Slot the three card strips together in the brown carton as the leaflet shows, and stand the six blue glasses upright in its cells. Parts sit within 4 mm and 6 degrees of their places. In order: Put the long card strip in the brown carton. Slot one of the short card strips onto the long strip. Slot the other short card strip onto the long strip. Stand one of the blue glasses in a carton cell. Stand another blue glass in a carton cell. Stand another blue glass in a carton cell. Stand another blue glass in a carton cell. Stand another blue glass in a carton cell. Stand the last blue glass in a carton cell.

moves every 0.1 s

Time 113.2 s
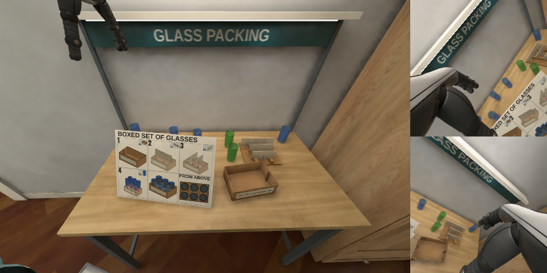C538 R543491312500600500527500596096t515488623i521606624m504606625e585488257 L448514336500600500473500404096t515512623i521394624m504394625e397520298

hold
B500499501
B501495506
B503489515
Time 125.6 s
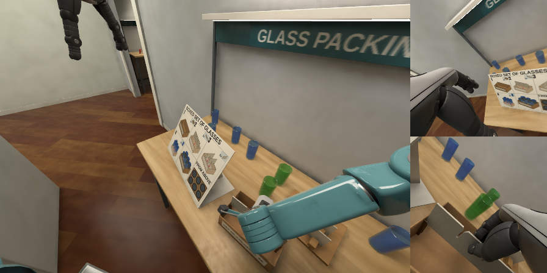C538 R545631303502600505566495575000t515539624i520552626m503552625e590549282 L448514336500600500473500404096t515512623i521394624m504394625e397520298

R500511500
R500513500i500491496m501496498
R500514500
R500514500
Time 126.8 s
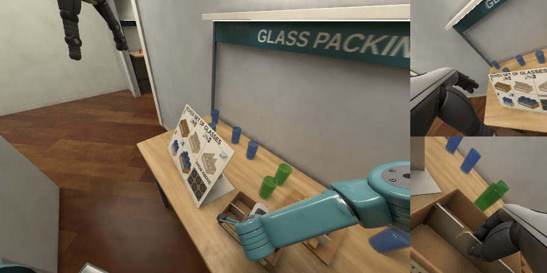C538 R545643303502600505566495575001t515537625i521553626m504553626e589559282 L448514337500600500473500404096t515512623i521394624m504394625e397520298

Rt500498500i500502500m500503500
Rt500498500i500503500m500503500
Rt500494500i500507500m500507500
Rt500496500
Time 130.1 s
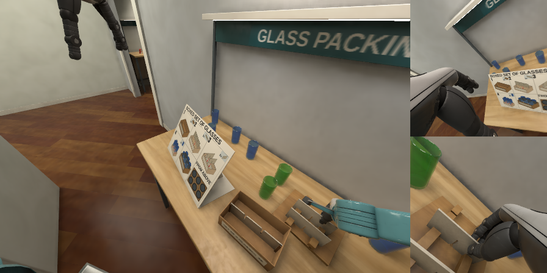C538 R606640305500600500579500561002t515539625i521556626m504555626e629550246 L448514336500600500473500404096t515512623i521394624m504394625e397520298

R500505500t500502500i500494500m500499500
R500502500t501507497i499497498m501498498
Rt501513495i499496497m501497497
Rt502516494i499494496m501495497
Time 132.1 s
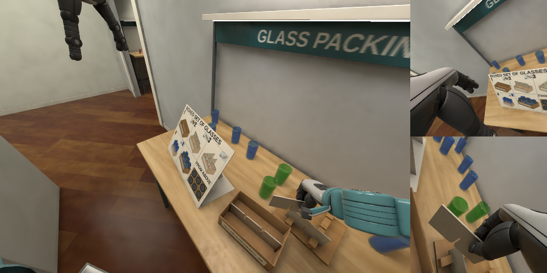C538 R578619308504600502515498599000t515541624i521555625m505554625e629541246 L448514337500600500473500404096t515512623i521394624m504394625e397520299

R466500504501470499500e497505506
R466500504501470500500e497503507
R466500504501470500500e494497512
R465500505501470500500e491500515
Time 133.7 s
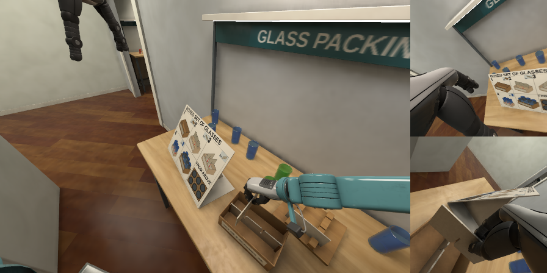C538 R542622313501600509427495568000t515541624i521555625m505554625e617540264 L448514337500600500473500404096t515512623i521394624m504394625e397521298

R500504498501498498500
R499505498502498498500
R499506499
R500505499
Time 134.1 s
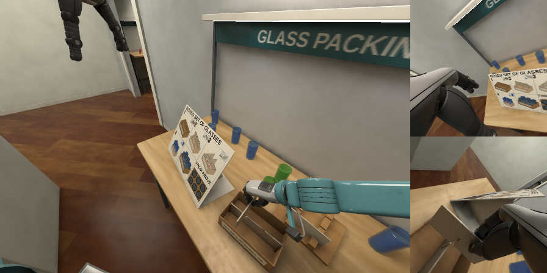C538 R542624312503599511425495566000t515541624i521555625m505554625e617543264 L448514337500600500473500404096t515512623i521394624m504394625e397521298

R501505500
R500505500
R499504500
R499504499
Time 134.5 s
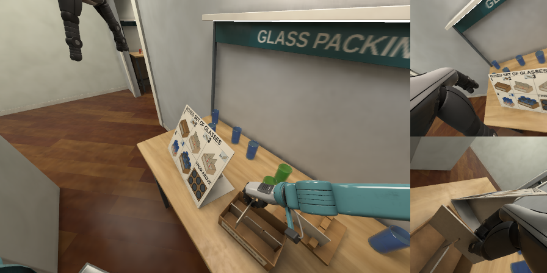C538 R542626312503599511425495566000t515541624i521555625m505554625e617544264 L448514337500600500473500404096t515512623i521394624m504394625e397521298

R500504500499500501500
R501505501498500502500
R502505502498500502500
R502505501498500502500
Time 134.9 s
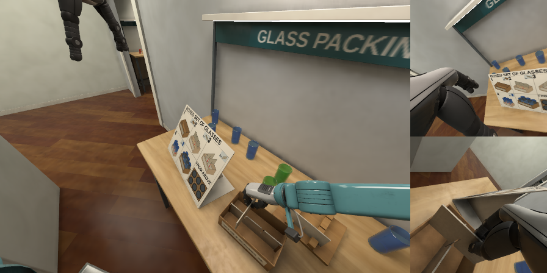C538 R543628312500600508425495566000t515541624i521555625m505554625e617545264 L448514337500600500473500404096t515512623i521394624m504394625e397521298

R501505501498500502500
R501506501498500501500
R501506501498500501500
hold
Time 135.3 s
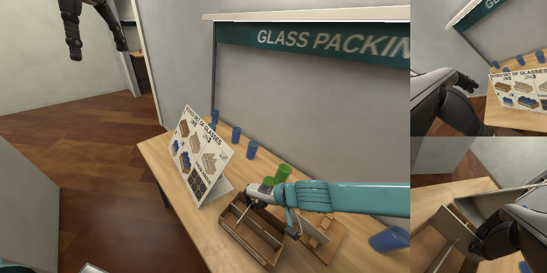C538 R543631313498600506425495566000t515541624i521555625m505554625e616545265 L448514337500600500473500404096t515512623i521394624m504394625e397521298

R500501500
hold
hold
R500505500
R500510500
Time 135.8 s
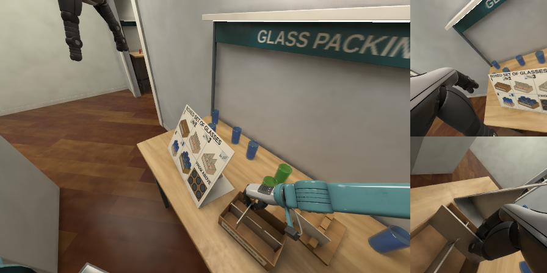C538 R543632312498600506425495566000t515541624i521555625m505554625e616546265 L448514337500600500473500404096t515512623i521394624m504394625e397521298

R500513500
R500514500501500501500
R500514500
R501513500
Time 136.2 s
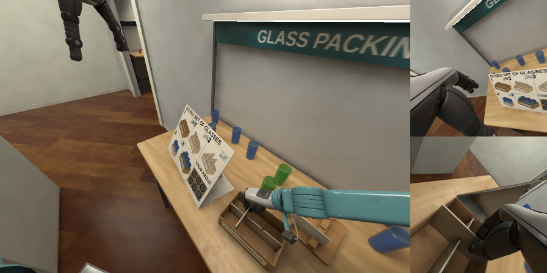C538 R543637312497600506425494566000t515541624i521555625m505554625e616552264 L448514337500600500473500404096t515512623i521394624m504394625e397521298

R500512500
R500512500
R500509500e500510499
R500507500t501509497i500494498m500496498e501508498
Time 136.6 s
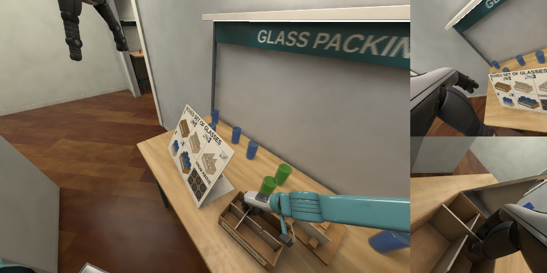C538 R543642313497600506425494566000t515541624i521555625m505554625e616556264 L448514337500600500473500404096t515512623i521394624m504394625e397521298

R500505500t500503499i500498499m500499499e500507498
R500503500t500499500i500501500m500501500e500504499
Rt500499500i500501500m500501500e500502500
Rt500498500i500502500m500502500
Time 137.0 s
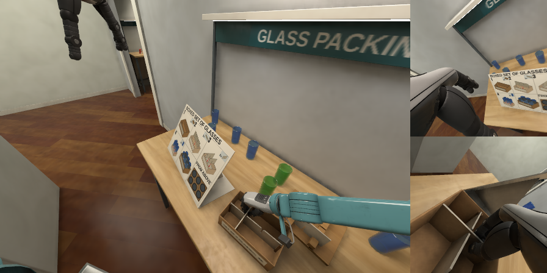C538 R543643312497600506425494566001t515540624i521556626m505556625e616557264 L448514336500600500473500404096t515512623i521394624m504394625e397520299

Rt500498500i500502500m500503500
Rt500493500i500506500m500506500
Ri500505500
Ri500503500m500503500
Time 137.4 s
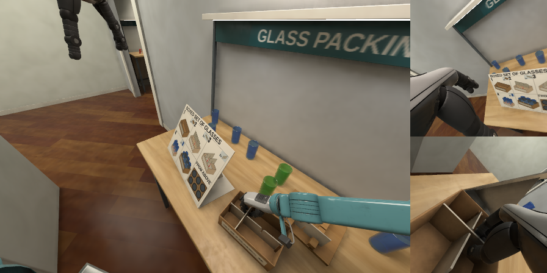C538 R543643312497600506425494566011t515535624i521561625m505561625e616558264 L448513336500600500473500404096t515512623i521394624m504394625e397520298

R500497500
R500483500
R501468500499501500500
R504467499499507500500
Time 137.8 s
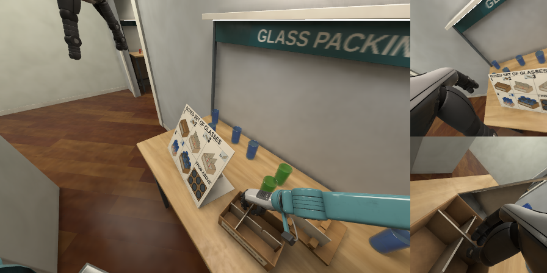C538 R543636312497600506426494567014t515533624i521561625m505561625e617552264 L448513336500600500473500404096t515512623i521394624m504394625e397520298

R509474496499515499500
R519482494499522500500
R527488492499526500500
R531494491499529500500
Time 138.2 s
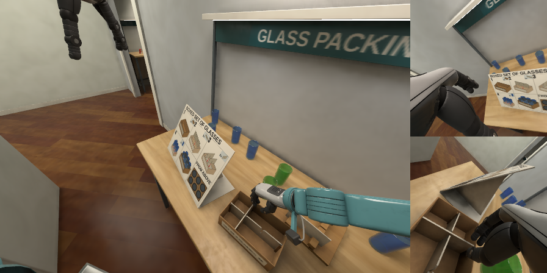C538 R551627310499600505449495586014t515533624i521561625m505561625e623553255 L448513336500600500473500404096t515512623i521394624m504394625e397520298

R531497490499530500500
R531499490499530500500
R530500491499530500500
R530500491499531500500
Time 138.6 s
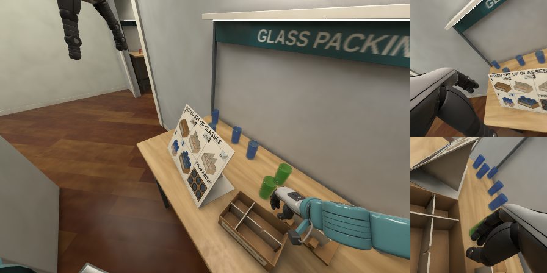C538 R564627306501600504492497600014t515533624i521561625m505561625e628557246 L448513336500600500473500404096t515512623i521394624m504394625e397520298

R530501491499531500500
R530501491499530500500
R530500491499530500500e502500495
R531500490499530500500
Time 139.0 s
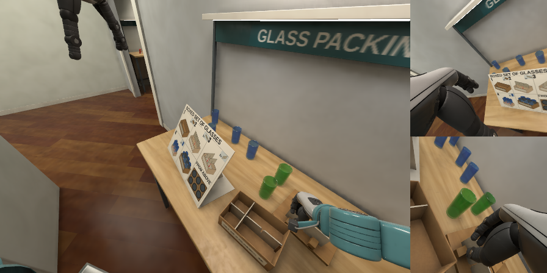C538 R578627302501600502537498593014t515533624i521561625m505561625e629559242 L448514336500600500473500404096t515512623i521394624m504394625e397520298

R533500490499530500500
R532502490499528501500
R529503491499524501500
R524507493499518500500
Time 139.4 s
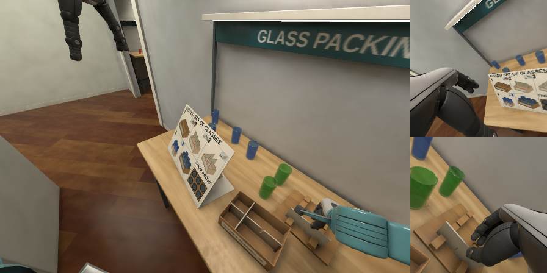C538 R591628298500600500571500570014t515533624i521561625m505561625e631560239 L448514337500600500473500404096t515512623i521394624m504394625e397520298

R517509495500513500500
R509507497500507500500
hold
hold
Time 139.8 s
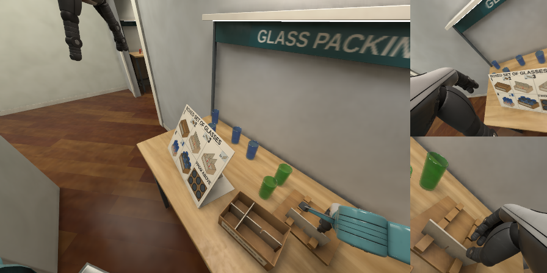C538 R596630297500600500579500561014t515533624i521561625m505561625e631561237 L448514337500600500473500404096t515512623i521394624m504394625e397520298

R500500500
R500502500
R500509500
R499517500t500503500i500497500m500497500
R499520501t500505500i500495500m500495500
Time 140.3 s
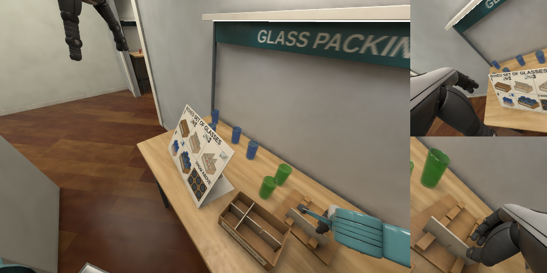C538 R596633297500600500579500561014t515533624i521561625m505561625e630562238 L448514337500600500473500404096t515512623i521394624m504394625e397520298

R499520501t500505500i500495500m500495500
R500516500t500505500i500494500m500495500
R500511500t500505500i500494500m500495500
Rt500505500i500494500m500495500
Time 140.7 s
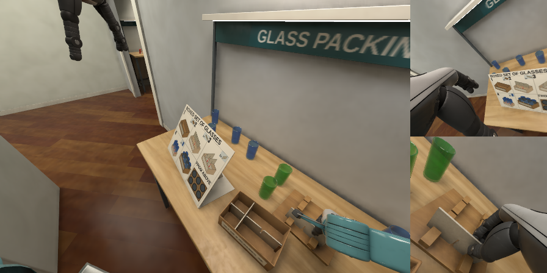C538 R596641297500600500579500561002t515538625i521555626m505555626e629566239 L448514337500600500473500404096t515512623i521394624m504394625e397520298

Rt500501499i500498499m500499499
Rt501506498i500496498m500499499
Rt501512495i499493496m500498498
Rt502516494i500494496m500496498
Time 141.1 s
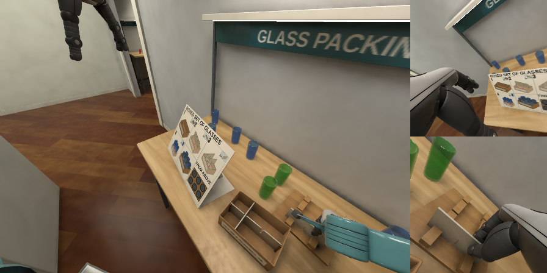C538 R596641297500600500579500561000t515538625i521552626m505553625e629566239 L448514337500600500473500404096t515512623i521394624m504394625e397520298

Rm500497498
R500498500i499490496m500495498
R500490500t501513496
R499479500
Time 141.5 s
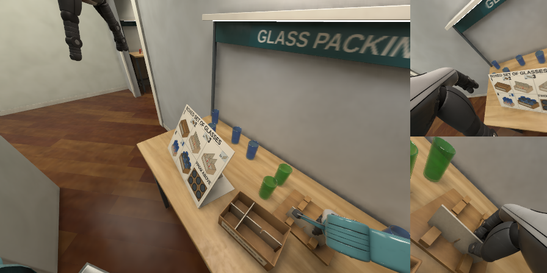C538 R596641297500600500579500561000t515540624i521553626m504554625e629565239 L448514337500600500473500404096t515512623i521394624m504394625e397520298

R496467500
R493461501500498500500
R490468501500492499500
R488480501499485499500
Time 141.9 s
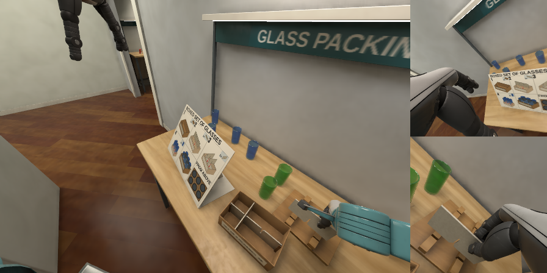C538 R593625297500600501576499565000t515540624i520553626m504553625e631559238 L448514337500600500473500404096t515512623i521394624m504394625e397520298

R485487502499478499500
R481489503500474499500e504488496
R478491502500472499500e503490496
R478493502500471499500
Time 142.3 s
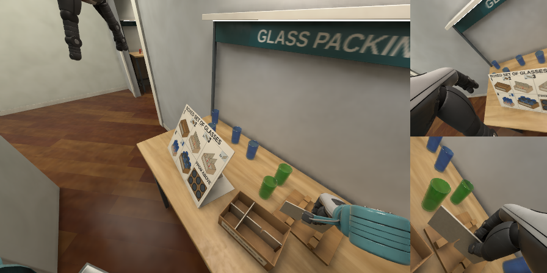C538 R585620298502600500547499588000t515540624i520553626m504553625e632555236 L448514337500600500473500404096t515512623i521394624m504394625e397520298

R478496502500470499500
R478498502501470499500
R478498503501470499500
R478499503501470499500
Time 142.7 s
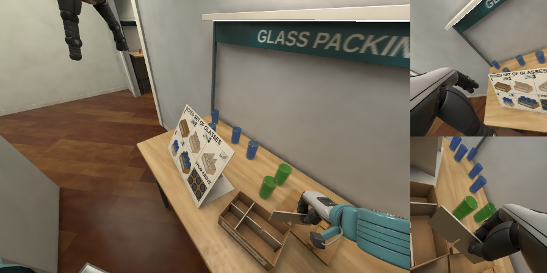C538 R575619299504600502504497600000t515540624i520553626m504553625e633554234 L448514337500600500473500404096t515512623i521394624m504394625e397520298

R479500502501470499500
R478500502501470500500
R477501502501470500500e499491508
R477501503501471500500
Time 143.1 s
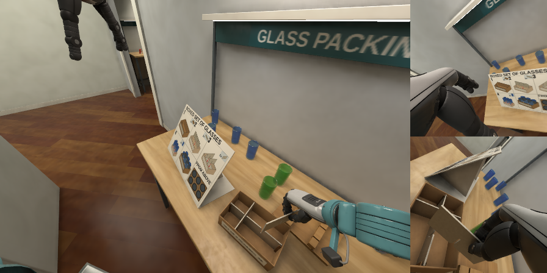C538 R566619300503600506460496592000t515540624i520553626m504553625e633551236 L448514337500600500473500404096t515512623i521394624m504394625e397520298

R478501503501473500500
R480503502501476500500
R482506502501482500500
R485507502501488500500
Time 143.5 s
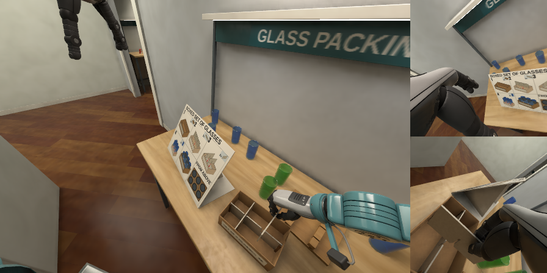C538 R557620301501600508431495572000t515540624i520553626m504553625e630548243 L448513336500600500473500404096t515512623i521394624m504394625e397520298

R492505501500494500500
R498502500500498500500
hold
hold
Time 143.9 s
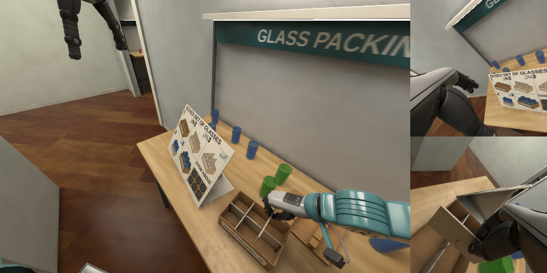C538 R555621301501600508427495568000t515540624i520553626m504553625e630548245 L448513336500600500473500404096t515512623i521394624m504394625e397520298

hold
R500502499501500499500
R499505499502499498500
R499506499
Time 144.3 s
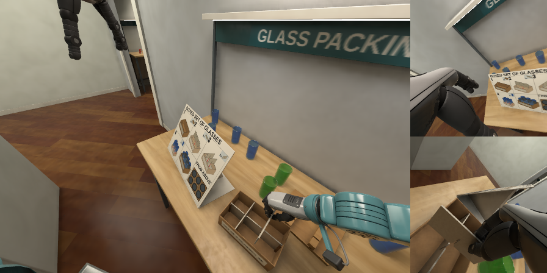C538 R555622301502600509427495568000t515540624i520553626m504553625e629549245 L448513336500600500473500404096t515512623i521394624m504394625e397520298

R500505500501499499500
R500505500
R500505500
R500505500
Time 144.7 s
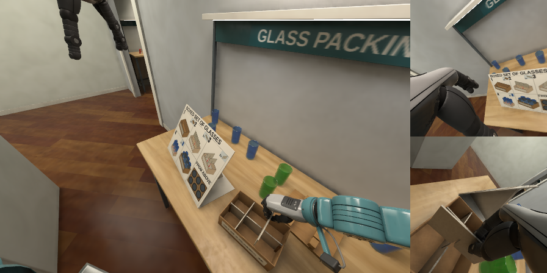C538 R555624301503599511426495567000t515540624i520553626m504553625e629551245 L448513336500600500473500404096t515512623i521394624m504394625e397520298

R499504499
R499503499
R500504500499500501500
R501505501498500502500
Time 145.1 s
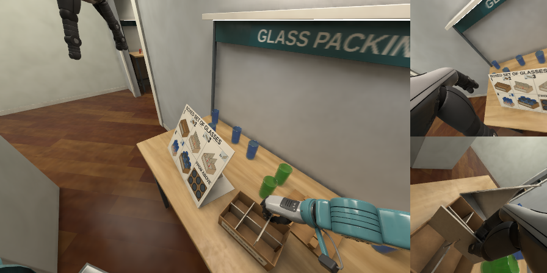C538 R554626300502599510426495567000t515540624i520553626m504553625e629552245 L448513336500600500473500404096t515512623i521394624m504394625e397520298

R502506502497500502500
R502505502497500502500
R501505501498500502500
R501505501499500502500
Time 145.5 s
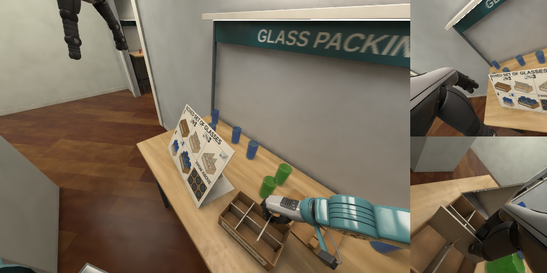C538 R555629301500600506426495567000t515540624i520553626m504553625e629552246 L448513336500600500473500404096t515512623i521394624m504394625e397520298

R501506501
hold
hold
R500501499
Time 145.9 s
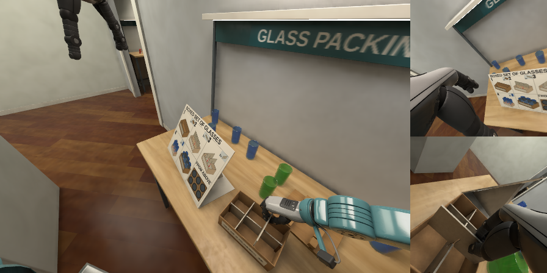C538 R555630301499600506426495567000t515540624i520553626m504553625e628552246 L448513336500600500473500404096t515512623i521394624m504394625e397520298

R500505500499500500500
R500510500
R500513500
R500514500
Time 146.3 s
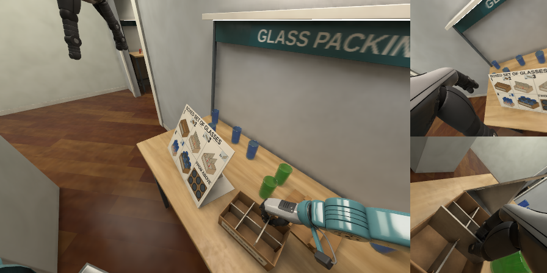C538 R555633301499600505426496567000t515540624i520553626m504553625e628554247 L448513336500600500473500404096t515512623i521394624m504394625e397520298

R500514500
R500513500
R500512500
R500511500
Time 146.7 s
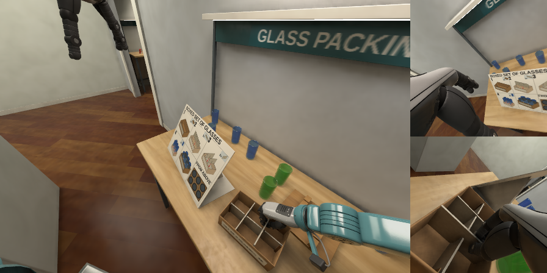C538 R555640301499600505426496567000t515540624i520553626m504553625e627558248 L448513336500600500473500404096t515512623i521394624m504394625e397520298

R500510500
R500507501t501510497i500493497
R500505501t500503499i500497499m500498499
R500503500t500499500i500501500m500501500
